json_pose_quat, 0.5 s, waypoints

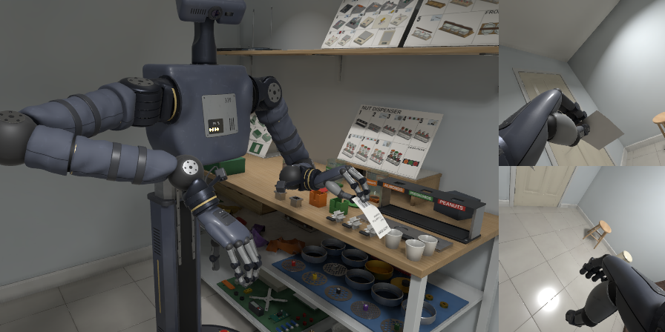R 418 -233 943, 0 0 -100, 97 26 0, 70, tips 15 5 124, 21 89 125, 4 89 125, -12 90 122, -28 92 108. L 497 137 1028, 86 7 -50, -50 -4 -87, 0, tips 15 -40 124, 22 -51 125, 4 -50 125, -12 -46 121, -27 -49 110. Base. Camera 925 -718 1354, -67 70 -26, 72 70 2
{"right": {"position": [0.418, -0.233, 0.943], "rotation": [0.000, -0.609, -0.793, -0.001], "gripper": 0.070, "thumb": [0.015, 0.005, 0.124], "index": [0.021, 0.089, 0.125], "middle": [0.004, 0.089, 0.125], "ring": [-0.012, 0.090, 0.122], "little": [-0.028, 0.092, 0.108]}, "left": {"position": [0.497, 0.137, 1.028], "rotation": [0.368, -0.637, 0.586, -0.340], "gripper": 0.000, "thumb": [0.015, -0.040, 0.124], "index": [0.022, -0.051, 0.125], "middle": [0.004, -0.050, 0.125], "ring": [-0.012, -0.046, 0.121], "little": [-0.027, -0.049, 0.110]}, "base": [0.000, 0.000, 0.000]}

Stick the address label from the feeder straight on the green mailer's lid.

{"right": {"position": [0.419, -0.231, 0.944], "rotation": [0.003, -0.607, -0.795, -0.001], "little": [-0.028, 0.092, 0.109]}, "left": {"position": [0.497, 0.138, 1.027], "rotation": [0.369, -0.640, 0.585, -0.335], "thumb": [0.016, -0.052, 0.119], "index": [0.020, -0.042, 0.122], "middle": [0.004, -0.046, 0.123], "ring": [-0.012, -0.047, 0.121], "little": [-0.027, -0.049, 0.109]}, "base": [-0.110, 0.014, -0.263]}
